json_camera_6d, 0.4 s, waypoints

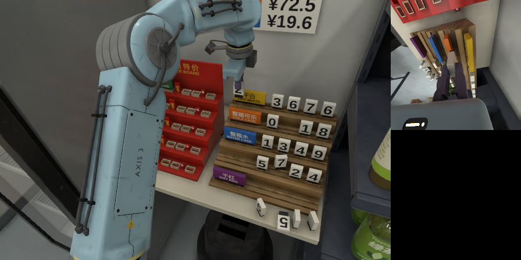R 126 -138 734, 13 70 70, 40 -69 61, 11. Base. Camera 678, -11 -72 -69
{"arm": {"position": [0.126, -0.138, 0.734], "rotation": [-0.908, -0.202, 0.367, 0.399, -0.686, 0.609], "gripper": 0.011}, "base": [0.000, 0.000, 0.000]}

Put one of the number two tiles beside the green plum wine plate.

{"arm": {"position": [0.007, -0.177, 0.807], "rotation": [-0.908, -0.203, 0.367, 0.394, -0.716, 0.577], "gripper": 0.007}, "base": [0.000, 0.000, 0.000]}
